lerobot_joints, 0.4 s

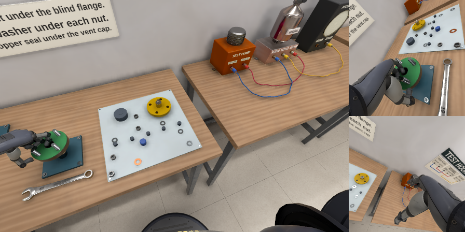R joints 132 59 -86 101 -86 98 -138, 478 -292 509, 0 0 -100, 100 0 0, 96, tips 15 -12 123, 21 106 124, 4 106 125, -13 107 122, -28 104 102. L joints 69 91 -93 108 110 -33 -37, 435 397 86, 1 -7 -100, -79 61 -5, 30, tips 16 -16 107, 16 -79 107, 6 -44 73, -10 -40 64, -22 -40 57. Torso joints 745. Camera 124 -13 603, 60 -10 -79, -17 -99 0
{"right_j1.pos": 131.8, "right_j2.pos": 59.2, "right_j3.pos": -85.8, "right_j4.pos": 101.0, "right_j5.pos": -85.9, "right_j6.pos": 97.8, "right_j7.pos": -137.9, "right_grip.pos": 100, "right_thumb_x.pos": 14.9, "right_thumb_y.pos": -12.0, "right_thumb_z.pos": 123.1, "right_index_x.pos": 21.1, "right_index_y.pos": 105.6, "right_index_z.pos": 124.2, "right_middle_x.pos": 3.9, "right_middle_y.pos": 106.3, "right_middle_z.pos": 125.3, "right_ring_x.pos": -12.5, "right_ring_y.pos": 106.7, "right_ring_z.pos": 121.6, "right_little_x.pos": -28.1, "right_little_y.pos": 104.4, "right_little_z.pos": 102.2, "left_j1.pos": 69.5, "left_j2.pos": 91.2, "left_j3.pos": -92.6, "left_j4.pos": 108.0, "left_j5.pos": 109.7, "left_j6.pos": -33.3, "left_j7.pos": -36.5, "left_grip.pos": 32, "left_thumb_x.pos": 16.0, "left_thumb_y.pos": -15.8, "left_thumb_z.pos": 107.3, "left_index_x.pos": 15.8, "left_index_y.pos": -78.5, "left_index_z.pos": 107.3, "left_middle_x.pos": 6.0, "left_middle_y.pos": -43.8, "left_middle_z.pos": 72.8, "left_ring_x.pos": -10.3, "left_ring_y.pos": -40.4, "left_ring_z.pos": 64.0, "left_little_x.pos": -22.1, "left_little_y.pos": -40.3, "left_little_z.pos": 56.8, "t1.pos": 744.8}

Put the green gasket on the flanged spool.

{"right_j1.pos": 131.8, "right_j2.pos": 59.2, "right_j3.pos": -85.8, "right_j4.pos": 101.0, "right_j5.pos": -85.9, "right_j6.pos": 97.7, "right_j7.pos": -137.9, "right_grip.pos": 100, "right_thumb_x.pos": 14.9, "right_thumb_y.pos": -12.0, "right_thumb_z.pos": 123.1, "right_index_x.pos": 21.1, "right_index_y.pos": 105.6, "right_index_z.pos": 124.3, "right_middle_x.pos": 3.9, "right_middle_y.pos": 106.3, "right_middle_z.pos": 125.3, "right_ring_x.pos": -12.6, "right_ring_y.pos": 106.7, "right_ring_z.pos": 121.6, "right_little_x.pos": -28.2, "right_little_y.pos": 104.3, "right_little_z.pos": 102.2, "left_j1.pos": 70.0, "left_j2.pos": 91.7, "left_j3.pos": -91.7, "left_j4.pos": 108.4, "left_j5.pos": 109.5, "left_j6.pos": -34.6, "left_j7.pos": -35.8, "left_grip.pos": 31, "left_thumb_x.pos": 16.0, "left_thumb_y.pos": -15.9, "left_thumb_z.pos": 107.4, "left_index_x.pos": 15.4, "left_index_y.pos": -78.7, "left_index_z.pos": 107.3, "left_middle_x.pos": 6.0, "left_middle_y.pos": -43.9, "left_middle_z.pos": 73.0, "left_ring_x.pos": -10.3, "left_ring_y.pos": -40.5, "left_ring_z.pos": 65.7, "left_little_x.pos": -21.2, "left_little_y.pos": -39.3, "left_little_z.pos": 59.1, "t1.pos": 744.9}
